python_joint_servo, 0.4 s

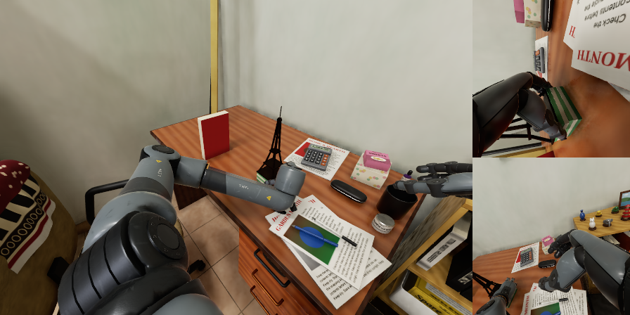R joints 103 69 -79 118 -117 44 -52, 536 60 303, 20 79 -57, 97 -25 0, 56, tips 17 10 124, 27 83 125, 6 83 125, -16 83 121. L joints 34 74 -57 112 11 -76 41, 591 400 44, 7 73 -68, -100 10 1, 86, tips 15 3 124, 28 -100 125, 6 -98 125, -17 -94 121. Torso joints 511. Camera 106 68 543, 52 63 -58, 77 -63 0
right.servo_j([1.798, 1.197, -1.385, 2.053, -2.048, 0.762, -0.912])
right.gripper.move(0.056)
right.move_thumb(0.017, 0.010, 0.124)
right.move_index(0.027, 0.083, 0.125)
right.move_middle(0.006, 0.083, 0.125)
right.move_ring(-0.016, 0.083, 0.121)
left.servo_j([0.597, 1.288, -0.998, 1.952, 0.192, -1.326, 0.710])
left.gripper.move(0.086)
left.move_thumb(0.015, 0.003, 0.124)
left.move_index(0.028, -0.100, 0.125)
left.move_middle(0.006, -0.098, 0.125)
left.move_ring(-0.017, -0.094, 0.121)
torso.move(0.511)

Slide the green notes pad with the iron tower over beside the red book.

right.servo_j([1.798, 1.193, -1.386, 2.051, -2.048, 0.763, -0.912])
right.gripper.move(0.057)
right.move_thumb(0.017, 0.010, 0.123)
right.move_index(0.026, 0.083, 0.125)
right.move_middle(0.006, 0.084, 0.125)
right.move_ring(-0.016, 0.084, 0.121)
left.servo_j([0.597, 1.306, -0.977, 1.828, 0.224, -1.200, 0.666])
left.gripper.move(0.071)
left.move_thumb(0.020, -0.034, 0.125)
left.move_index(0.026, -0.078, 0.128)
left.move_middle(0.006, -0.084, 0.124)
left.move_ring(-0.016, -0.094, 0.121)
